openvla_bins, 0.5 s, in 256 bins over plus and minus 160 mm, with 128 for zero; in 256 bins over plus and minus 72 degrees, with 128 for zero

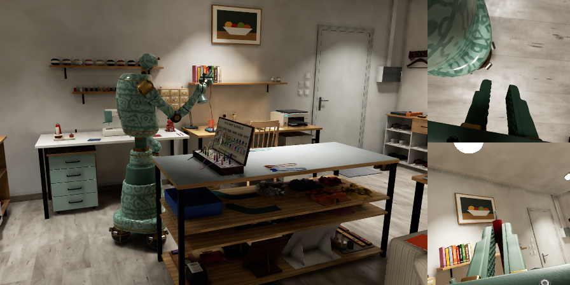R -25 -557 2714, 35 -70 62, 91 9 -41, 10. L -556 238 3069, -19 97 15, -25 -20 95, 20. Base. Camera 1404, 1 -98 -20

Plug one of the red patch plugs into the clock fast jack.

128 128 128 128 128 128 1 128 128 128 128 128 128 46 98 113 131
